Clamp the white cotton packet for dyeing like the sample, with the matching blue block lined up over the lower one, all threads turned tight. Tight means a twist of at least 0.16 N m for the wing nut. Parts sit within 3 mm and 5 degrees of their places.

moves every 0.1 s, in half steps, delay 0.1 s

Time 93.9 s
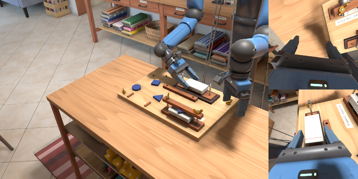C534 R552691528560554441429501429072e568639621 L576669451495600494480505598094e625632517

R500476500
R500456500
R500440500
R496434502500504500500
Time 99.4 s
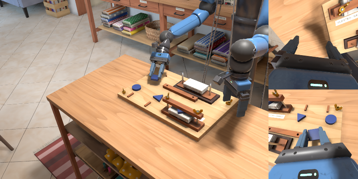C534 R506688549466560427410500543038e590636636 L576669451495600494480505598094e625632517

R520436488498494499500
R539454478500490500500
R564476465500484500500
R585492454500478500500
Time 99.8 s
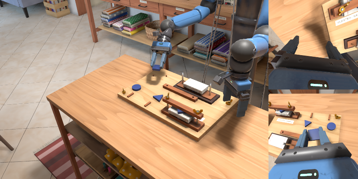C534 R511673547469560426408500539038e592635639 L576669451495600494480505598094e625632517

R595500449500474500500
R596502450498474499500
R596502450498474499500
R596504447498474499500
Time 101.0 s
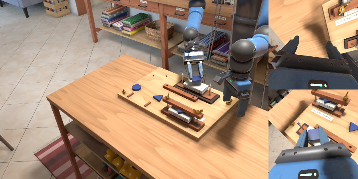C534 R555680523500559419400501501038e577635646 L576669451495600494480505598094e625632517

hold
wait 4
R500508503
R502514501500502500500
R500520500
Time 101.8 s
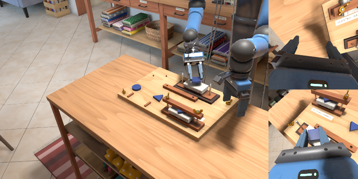C534 R555682523500559419400501501038e577636646 L576669451495600494480505598094e625632517

R500522500
R500518500
R500512500500500500515
hold
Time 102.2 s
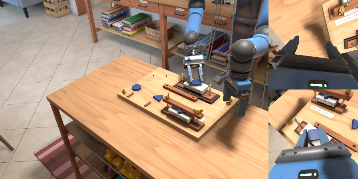C534 R555686523499559419400501502038e576636646 L576669451495600494480505598094e625632517

hold
hold
hold
hold
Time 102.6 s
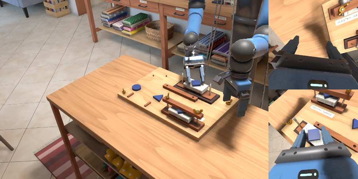C534 R555686523499559419400501502053e576636646 L576669451495600494480505598094e625632517

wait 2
R497492500
R493480502500496500482
R477470509502484501500
R459466515502470501500
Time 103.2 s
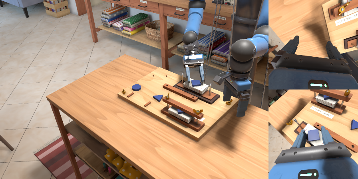C534 R554684523500559419400501500053e577636646 L576669451495600494480505598094e625632517

R444468521500458500500
R434474523498448499500
R427476528497444500500
R425478531499444502500
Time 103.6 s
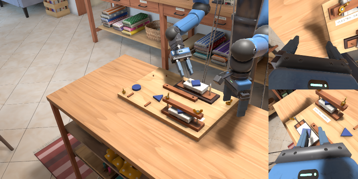C534 R543676528524559423404501471035e580638634 L576669452495600494480505598094e625632517

R429484532502448501500
R436494530502454501500
R455522520500466500500
R475550511503480500500
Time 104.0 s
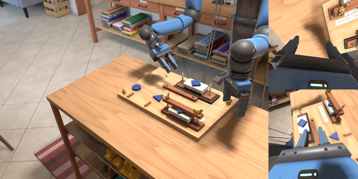C534 R527672535551558437423499437035e563639617 L576669451495600494480505598094e625632517

R491566505
R499572502
R500558500
R500538500
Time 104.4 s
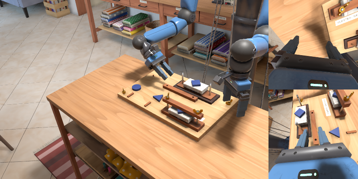C534 R524683537557558442429500430035e556638613 L576669451495600494480505598094e625632517

R500520500
hold
hold
R500502500
hold
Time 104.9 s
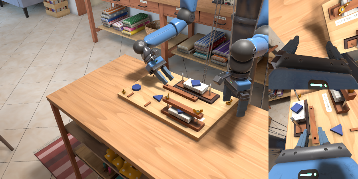C534 R524690537557559442429500430035e556638613 L576669451495600494480505598094e625632517

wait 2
R500510500
R500518500
R498528499498500499500
R500536497
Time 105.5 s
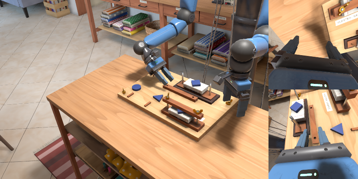C534 R524691537557559442429500430035e555638613 L576669451495600494480505598094e625632517

R501532498
R500522500499500502500
R500512500
R500506500
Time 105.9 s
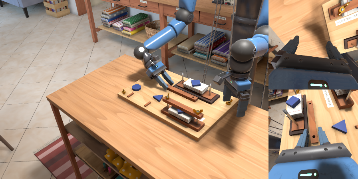C534 R524697536557558442429500430035e553637611 L576669451495600494480505598094e625632517

hold
R500502500500500500475
hold
hold
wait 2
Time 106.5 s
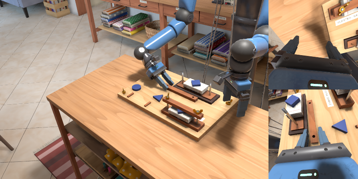C534 R524698536557558442429500430035e553637611 L576669451495600494480505598094e625632517

hold
hold
hold
R499494502
R500482500
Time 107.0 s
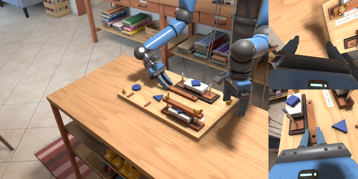C534 R524698536557558442429500430023e553637611 L576669451495600494480505598094e625632517

R500464500
R504448498
R515438497
R528434492
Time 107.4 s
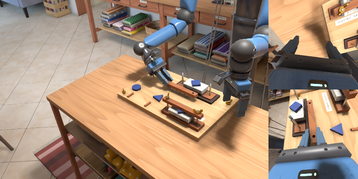C534 R524690536556558442429499430023e556638613 L576669451495600494480505598094e625632517

R544436488
R555444484
R551462486
R539478488
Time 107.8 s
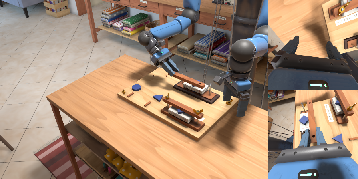C534 R533676534556559442428499430023e563639617 L576669451495600494480505598094e625632517

R522496492
R508508496
R501508498
hold
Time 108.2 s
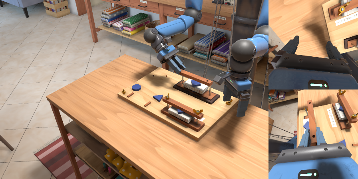C534 R539673532557558442429500430023e566639618 L576669451495600494480505598094e625632517

hold
hold
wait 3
R505504504
R511504509
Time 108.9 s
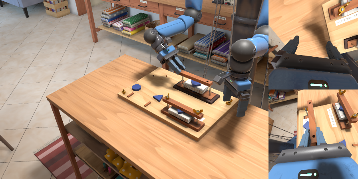C534 R539674532557558442429500430023e566639618 L576669451495600494480505598094e625632517

R517506517
R522508521
R519506518
R513504513
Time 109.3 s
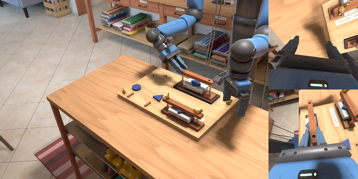C534 R542675535557558442429499430023e569639622 L576669451495600494480505598094e625632517

R506506505
R502510501
R500514500
R500516500
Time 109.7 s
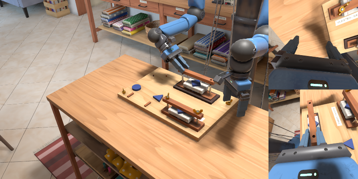C534 R544676536557558442429499430023e571639623 L576669451495600494480505598094e625632517

R500514500
R500512500
hold
hold
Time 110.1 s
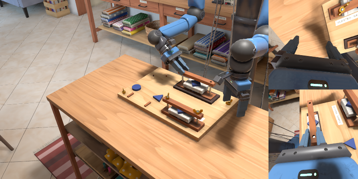C534 R544678536557558442429500430023e571639623 L576669451495600494480505598094e625632517

hold
R500506500
R502512501
R502518501
R500522500
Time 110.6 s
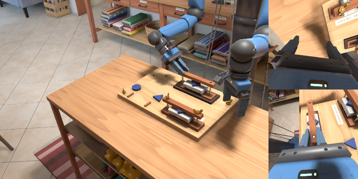C534 R544679536557558442429500430023e571639623 L576669451495600494480505598094e625632517

R500518500
R500514500500500500515
hold
hold
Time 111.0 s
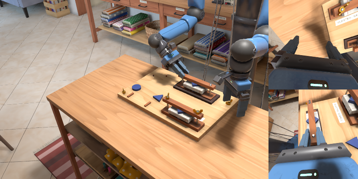C534 R544683536557558442429500430023e570639623 L576669451495600494480505598094e625632517

hold
hold
hold
hold
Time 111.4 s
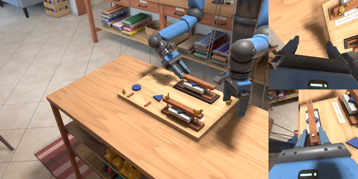C534 R544683536557558442429500430038e570639623 L576669451495600494480505598094e625632517

hold
R500490500 L502506507498514499460
R500478500 L504512517500530497460
R494462500499496504500 L507518532498556496460
R486452501497492510500 L511524546498578496460
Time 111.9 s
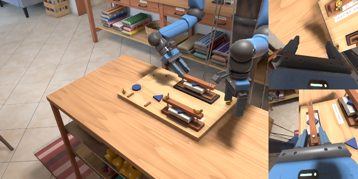C534 R544680536557558442429499430038e571639623 L576670454495600494496505600084e626633519

R463466500490478528500 L512528554498592493460
R439490498483462546492 L512530557498598493467
R417514496478448560500 L512532554500600494500
R403528497478436567500 L512532554500602494500
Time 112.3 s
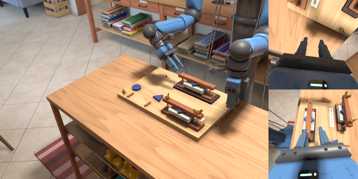C534 R534674536552568448449475418038e566639619 L579676466496600496562506578033e631636527

R399532499482428568500 L512532554500602494500
R399534499483424567500 L513532556500600494500
R399532499487420562500 L515532557500600494500
R398530501491416560500 L514532558501602496500
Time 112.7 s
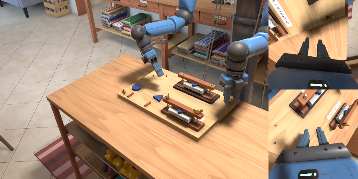C534 R511681536538584462518453413030e553637609 L582683478498600497599502512030e637638536

R398530501495412556500 L513530556503602497500
R396532499499412551500 L512530554501600498500
R396532499503408547500 L513530553501596498500
R399530499507406542500 L511528549500588497500
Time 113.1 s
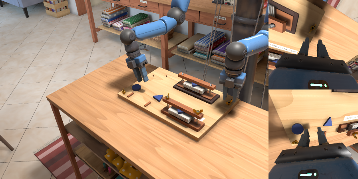C534 R488687536521596480582472450030e541631599 L585689491499600499579500439030e644639544

R402526499512410536500 L509520536501564498500
R411524501516418531500 L505514522501540498500
R433518499512438523500 L502508510501520498500
R460514498508460512500
